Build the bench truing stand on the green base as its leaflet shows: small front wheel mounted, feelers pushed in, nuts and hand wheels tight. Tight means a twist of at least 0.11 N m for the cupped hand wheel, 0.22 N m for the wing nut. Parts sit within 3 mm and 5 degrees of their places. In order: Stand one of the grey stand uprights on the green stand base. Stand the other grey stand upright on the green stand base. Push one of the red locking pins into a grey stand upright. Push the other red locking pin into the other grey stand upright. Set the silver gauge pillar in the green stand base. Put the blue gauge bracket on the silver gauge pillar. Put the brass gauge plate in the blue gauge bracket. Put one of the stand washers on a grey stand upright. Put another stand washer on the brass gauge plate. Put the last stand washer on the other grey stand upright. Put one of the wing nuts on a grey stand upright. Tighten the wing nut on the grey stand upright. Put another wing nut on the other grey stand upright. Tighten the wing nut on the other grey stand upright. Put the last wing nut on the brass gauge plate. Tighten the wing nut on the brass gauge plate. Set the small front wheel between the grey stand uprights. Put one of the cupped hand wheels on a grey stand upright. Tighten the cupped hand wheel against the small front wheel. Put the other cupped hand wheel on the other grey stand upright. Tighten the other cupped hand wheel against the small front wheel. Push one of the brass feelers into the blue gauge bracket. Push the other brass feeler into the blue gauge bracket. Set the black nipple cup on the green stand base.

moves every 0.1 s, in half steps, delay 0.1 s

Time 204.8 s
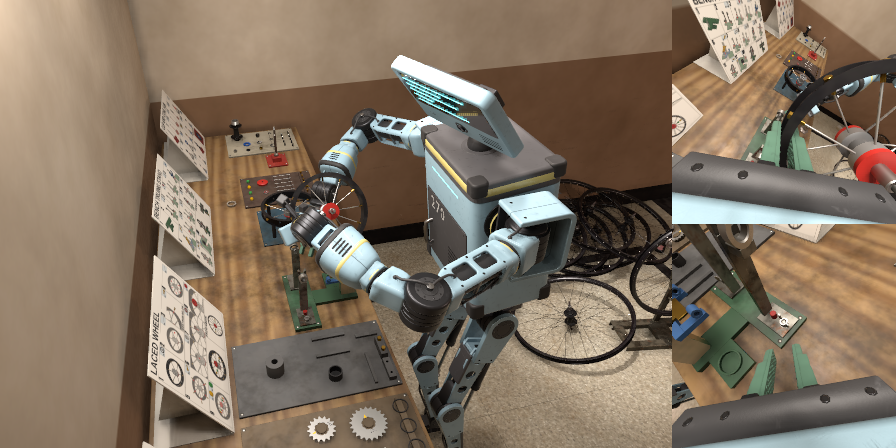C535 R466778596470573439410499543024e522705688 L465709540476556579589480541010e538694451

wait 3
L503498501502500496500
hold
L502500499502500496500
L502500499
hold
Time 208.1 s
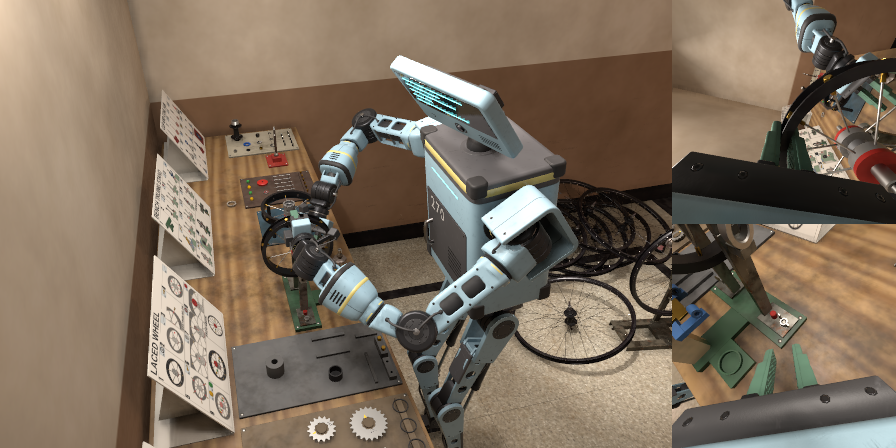C535 R466778596470573439410499543024e522705688 L462714562475500597501600501010e540739473

L502520499
L503510501
hold
L500500500
hold
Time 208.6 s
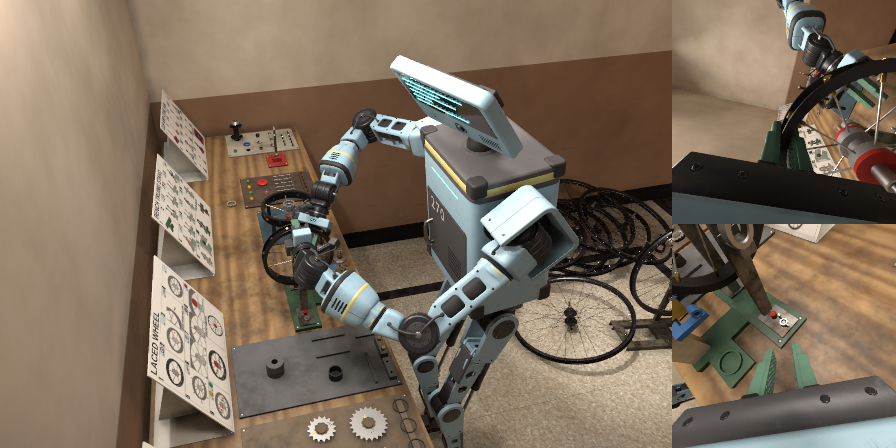C535 R466778596470573439410499543024e522705688 L463722562475500597500600500010e542742474

L500498500
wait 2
L500502500
L500506500
L501508502
L501508502
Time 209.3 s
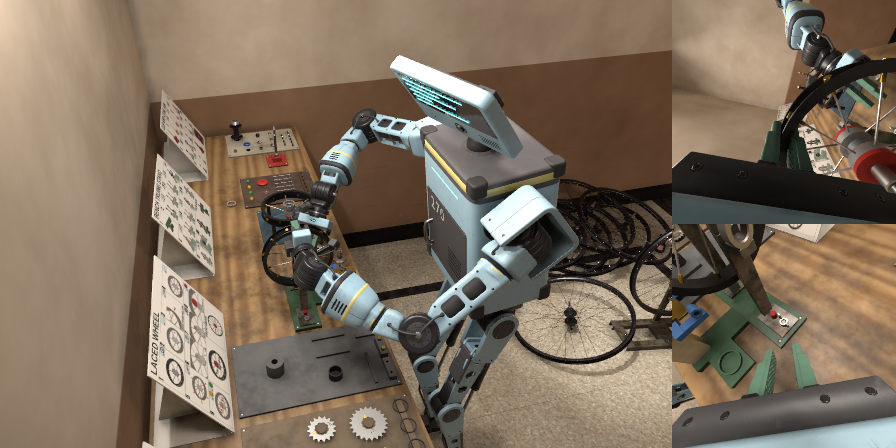C535 R466778596470573439410499543024e522705688 L462723562475500597500600500010e542742474

L500508500
L502508499
L502508499
L500508500
L500508500
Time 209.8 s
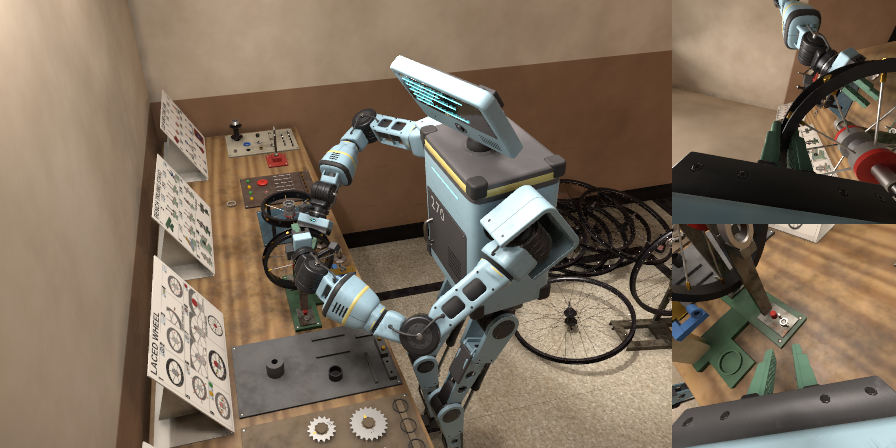C535 R466778596470573439410499543024e522705688 L463726561475500597500600500010e543744475

L501508502
L501508502
L500508500
L500506500
hold
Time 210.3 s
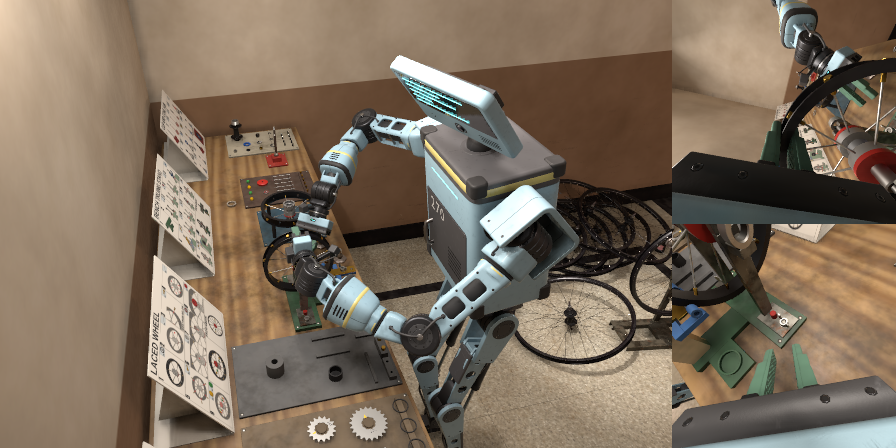C535 R466778596470573439410499543024e522705688 L462728562475500597500600500010e544745476

hold
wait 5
R505492511507496500531 L500498500500500500515
R509484525518492498500 L501498494
R515476541528486496500 L506500477
R520474552537482495500 L512502456
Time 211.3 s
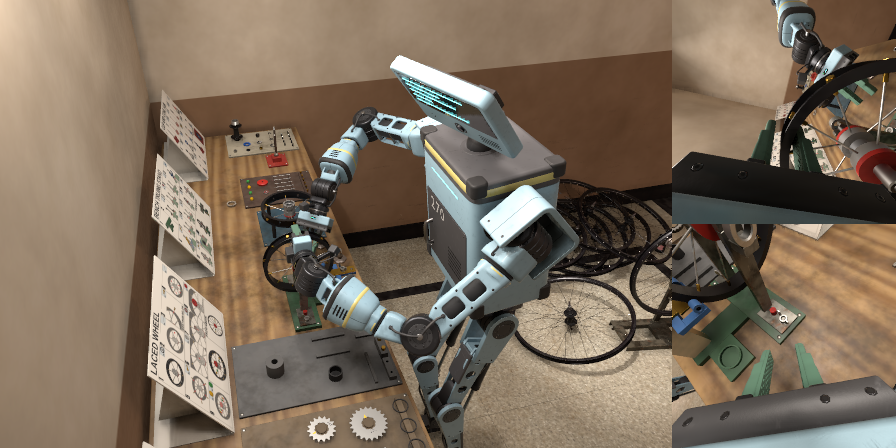C535 R467776599472577443409497541039e523704689 L462728561475500597500600500025e544745475

R521478553537480495500 L518498443
R517486551534480494500 L525496440
R514494543529482493500 L538494449
R514498536524486494500 L547492459502500499500
R516504542526484492500 L551494472504500488500
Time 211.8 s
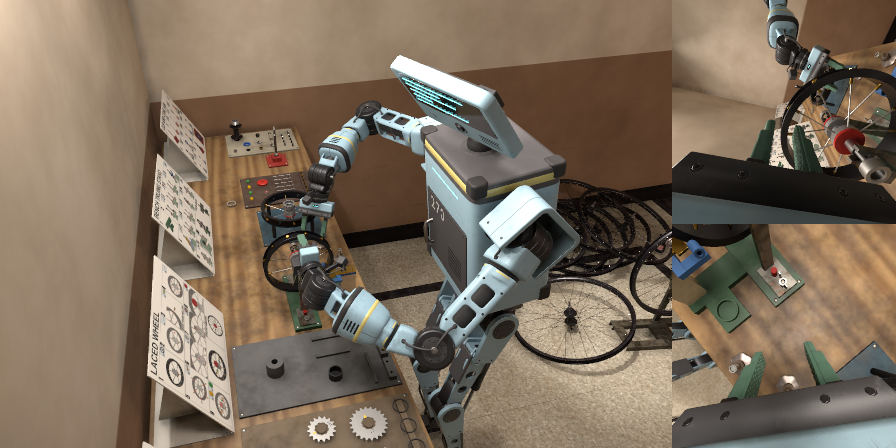C535 R472772612484593466403491522055e525699691 L469728548475500597500600500025e551746465

R518510550532480491500 L547498481507500471500e535498458
R520516556534476487500 L533502493510502457500e521492467
R519522555534476487500 L519508500514502445500e512492478
R513520542524484489500 L514512503515500440500
R506510524514490493500 L514508503514500441500
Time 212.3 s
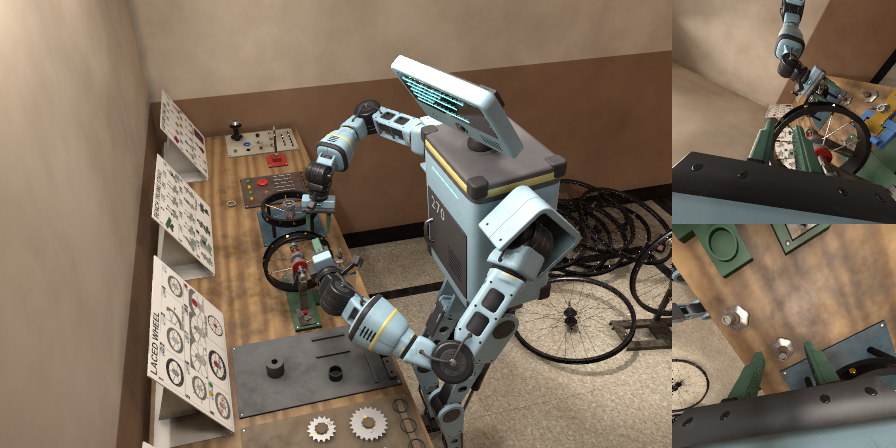C535 R476776626496600492400497502055e523698689 L479728544475500597531595508025e559746455

R506506513509496496500 L517508503514502441500
R503504505504498499500 L517508503515500440500
L516510502515500440500
R500500500500500500500 L514510503514500441540
L514510503514500441540
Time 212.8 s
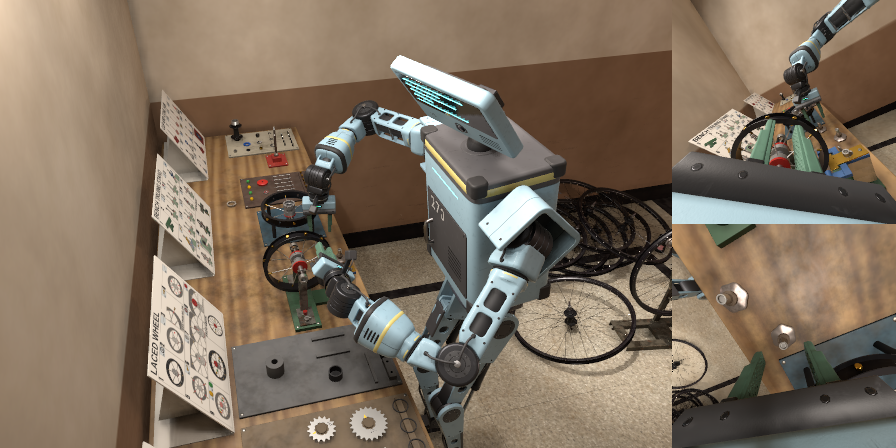C535 R478777629500600500400500497055e522698689 L483730544475500597573566519025e561744451

L517508503515500440540
L517510503515500440527
L514510503514502441500e501482483
L514508503514502441500e501480483
L514510503515500440500e503484483
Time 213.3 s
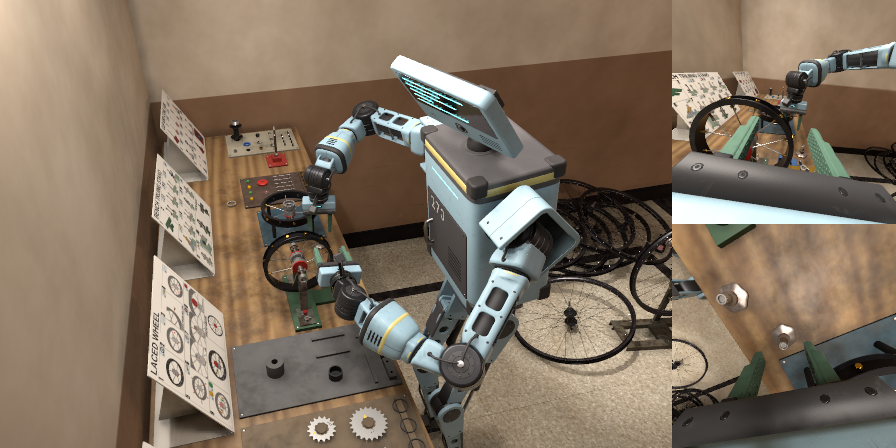C535 R478777629500600500400500497055e522698688 L487733545476500597597508524068e562741447

L516510502515500440500e505486485
L516510502514500441500
L516508502514500441500
L515510505514500441500
L514510503514500441500
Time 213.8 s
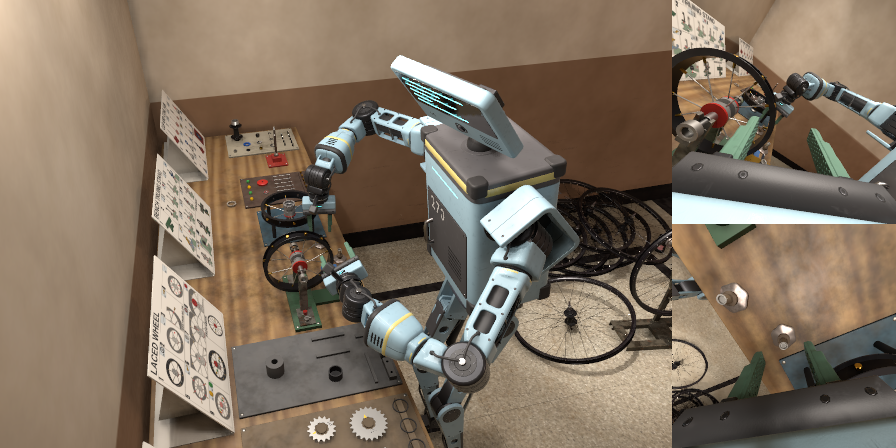C535 R478777629500600500400500497055e522698688 L491735546475500597587456522068e563736443

L514508503513502444500
L510506501509502466500
L503502501502500489500
hold
L500500500
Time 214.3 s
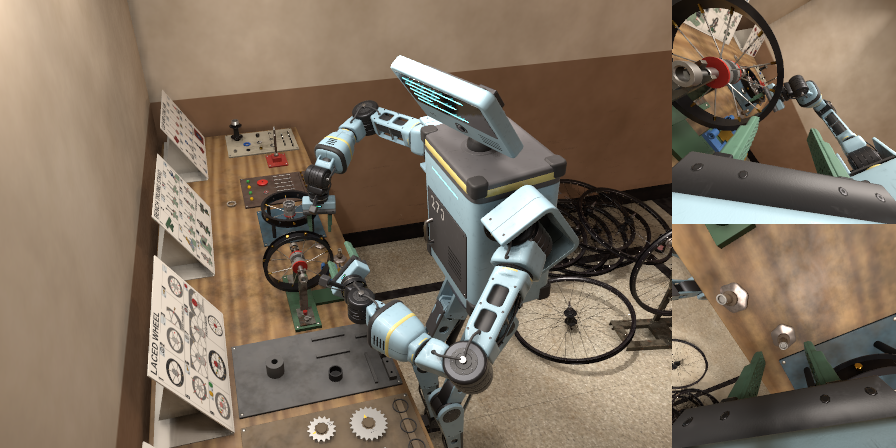C535 R478777629500600500400500497055e522698688 L494737547476500597559421515068e563734441

L502502499501500497500
L507504500505500475500
L511508502511500452500
L514508503514500441500
L517510503514500438500
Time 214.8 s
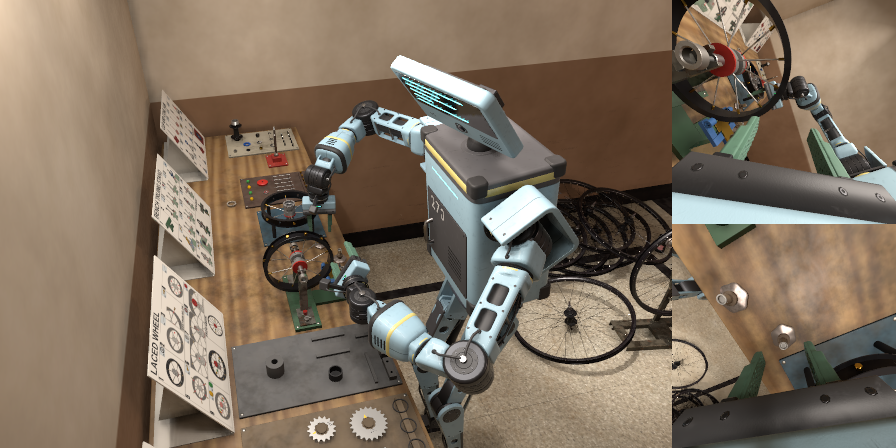C535 R478777629500600500400500497055e522698688 L495738547475500597544411511068e564733440

L517510503514500441500
L514510503514500441500
L514510503514500441500
L516510502515502440500
L516510502514502441500
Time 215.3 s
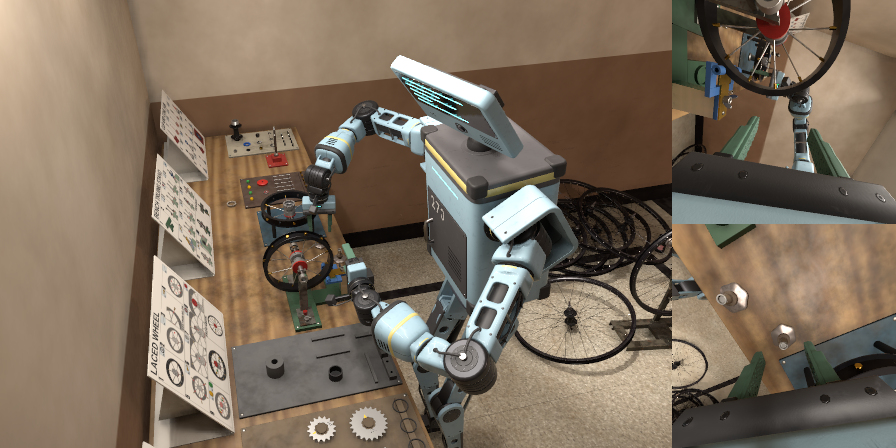C535 R478777629500600500400500497055e522698688 L499741548475500597488401497068e564730438

L516510502514500441500
L515510505514500441500
L515510505513500439500
L516510502513500439500
L516510502514500441500
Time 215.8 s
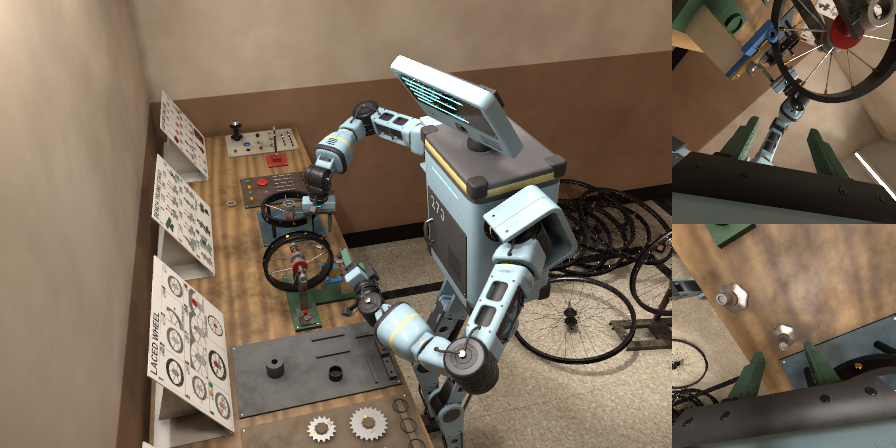C535 R478777629500600500400500497055e522698688 L503744549476500597437424484068e563727437

L514510503514500441500
L514510503514502441500
L516510502514502441500
L517508503514500441500
L517508503514500441500
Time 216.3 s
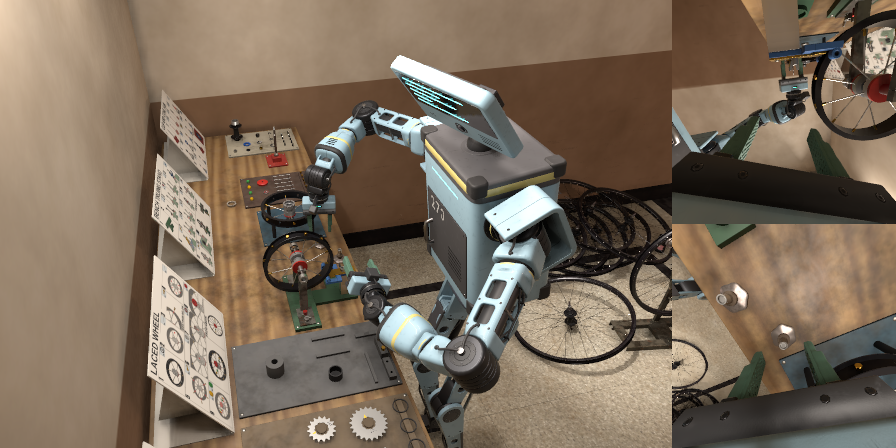C535 R478777629500600500400500497055e522698688 L507747549476500597406473477068e563725436

L514510503514500441500e492486498
L514510503514500441500e492486498
L515510505514500441500
L517510503514502441500
L516508502514502441500
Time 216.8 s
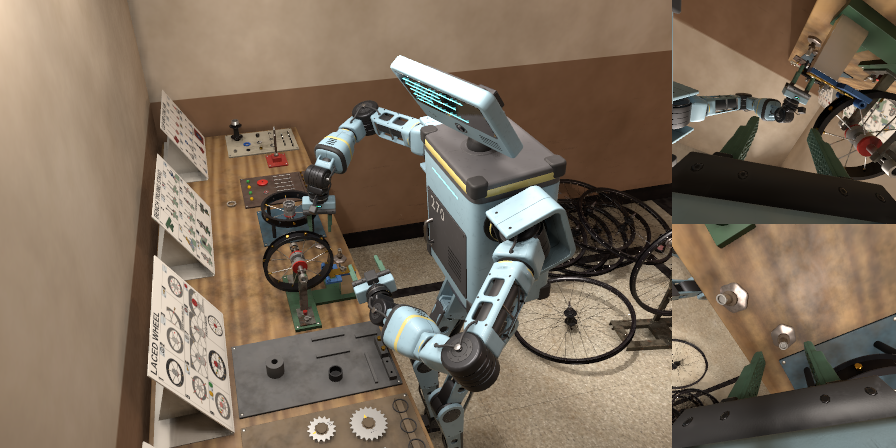C535 R478777629500600500400500497055e522698689 L511749550475500597406526476068e562723435

L514508503512500445500
L511508502510500453500
L508506502509500466500
L506504501505500478500
hold
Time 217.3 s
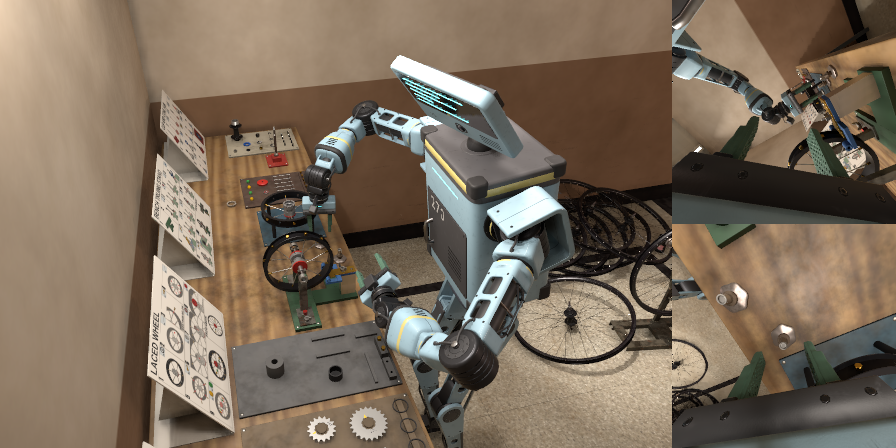C535 R478777629500600500400500497055e522698689 L515751551476499597432572483068e561721435

L502500499501500497500
hold
hold
R500520500503500501472
R502540499e488506489
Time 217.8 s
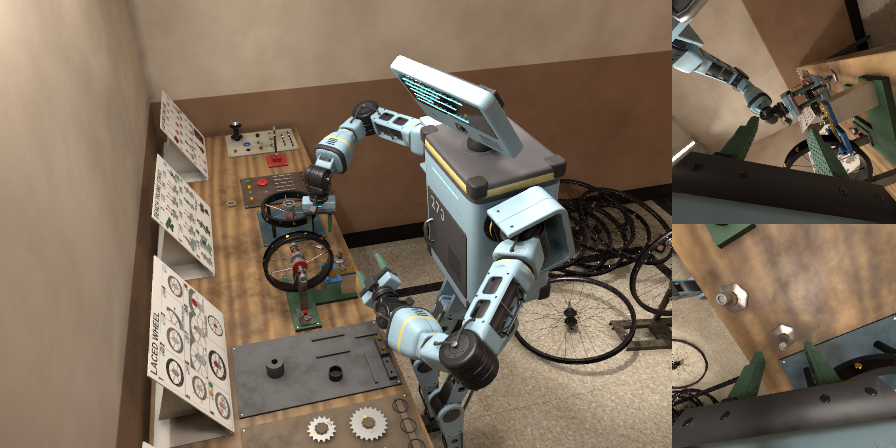C535 R478777629500600500400500497055e522698689 L515751551476500597436575484068e561721435

R502546499
R500536500
R501524502 L501502502
hold
R500500500
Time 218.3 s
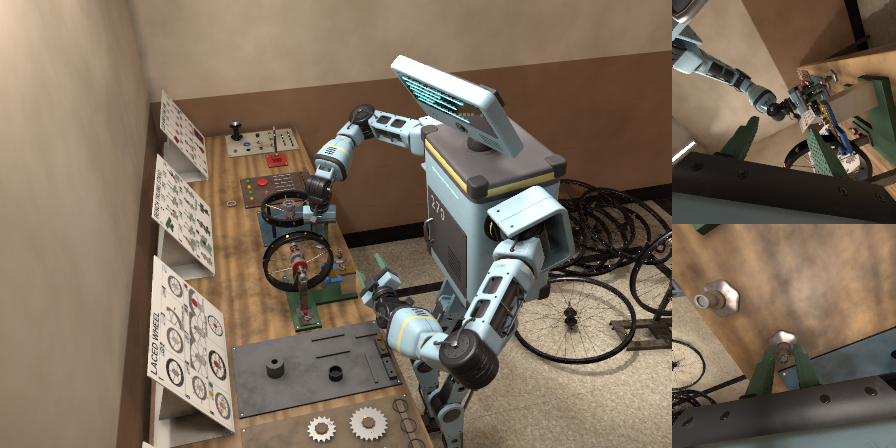C535 R478787629500600501400500497027e520700686 L515752551476500597436575484068e561721435

R500500500500500500473
R500500500
hold
hold
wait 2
R501476497
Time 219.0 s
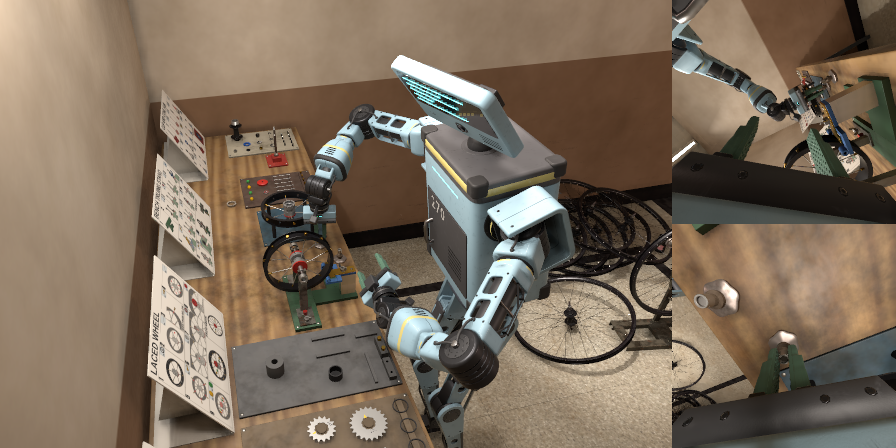C535 R478787629500600501400500497013e520700686 L515752551476500597436575484068e561721435

R503454493497500499500
R510446479486496497500
R521450460472492494500
R532450439457490492500
R538448423446486490500
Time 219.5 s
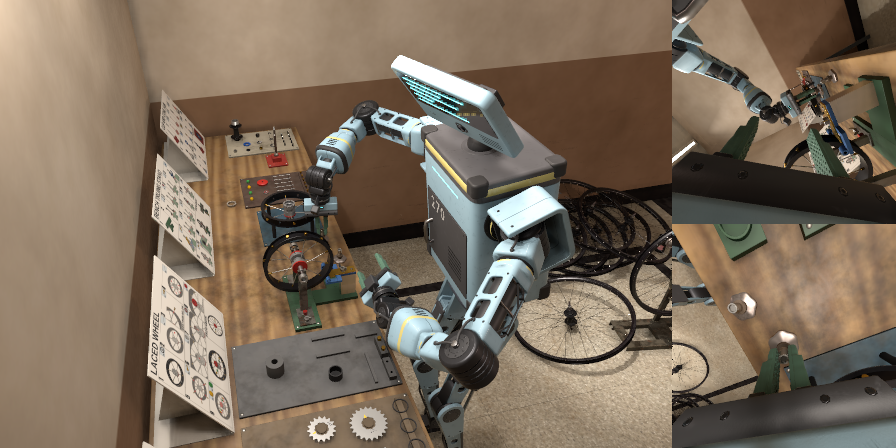C535 R480777625502600490400501494013e523698689 L515751551476500597436575484068e561721435

R542448418441484491500
R545450415437486491500
R547454414435486492500
R545458415436488494500
R542462418436488497500
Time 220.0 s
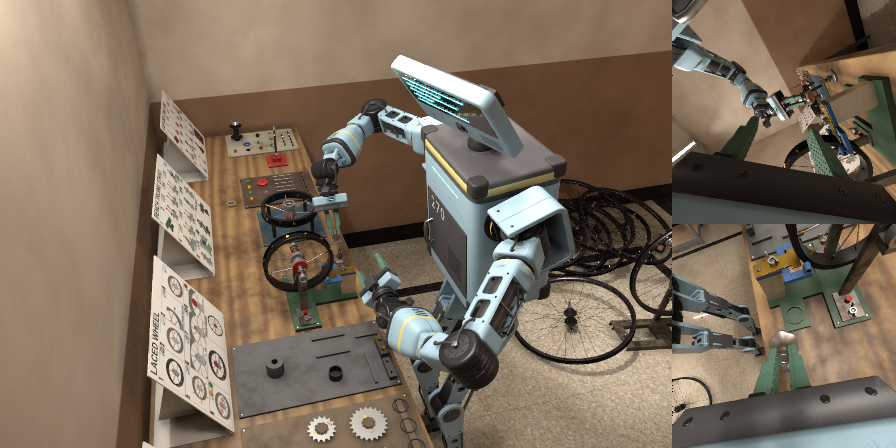C535 R492763603515580442402502479013e530699694 L515752551476500597436575484068e561721435

R543464419434490498500
R543468419435492499500e493530493
R541472423436494501500
R540478426438496500500
R538484430441498501500
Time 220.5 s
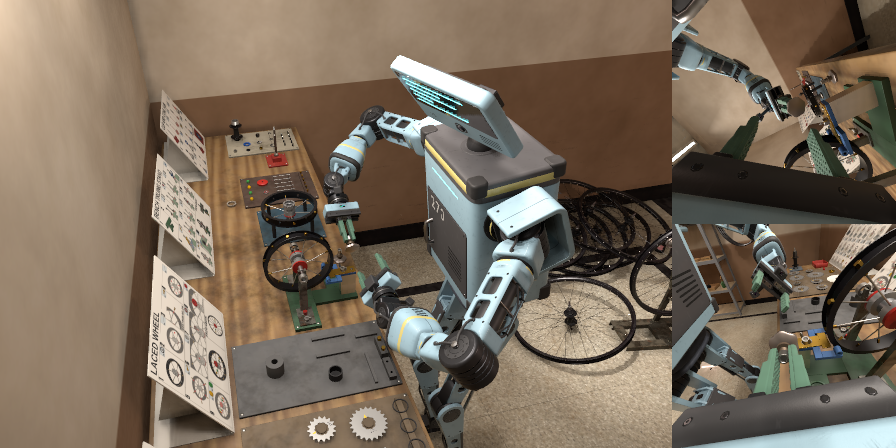C535 R504754582523534409405489472013e529706693 L515752551476500597436575484068e561721435

R533492433454500499500
R526494438471500500500
R517496446
R512500456496500501500
R507500474
